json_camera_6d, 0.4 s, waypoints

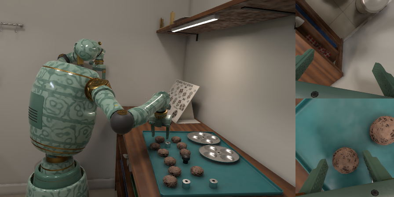R 66 195 1150, 2 91 42, 95 12 -30, 66. L -375 -141 1665, -6 98 19, -72 -18 67, 110. Base. Camera 450, 6 -98 -19
{"right": {"position": [0.066, 0.195, 1.150], "rotation": [0.324, -0.399, 0.858, 0.946, 0.121, -0.301], "gripper": 0.066}, "left": {"position": [-0.375, -0.141, 1.665], "rotation": [-0.686, 0.097, -0.721, -0.725, -0.179, 0.665], "gripper": 0.110}, "base": [0.000, 0.000, 0.000]}

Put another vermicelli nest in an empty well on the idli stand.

{"right": {"position": [0.065, 0.204, 1.151], "rotation": [0.324, -0.399, 0.858, 0.946, 0.120, -0.301], "gripper": 0.066}, "left": {"position": [-0.375, -0.141, 1.665], "rotation": [-0.686, 0.098, -0.721, -0.725, -0.179, 0.665], "gripper": 0.110}, "base": [0.000, 0.000, 0.000]}
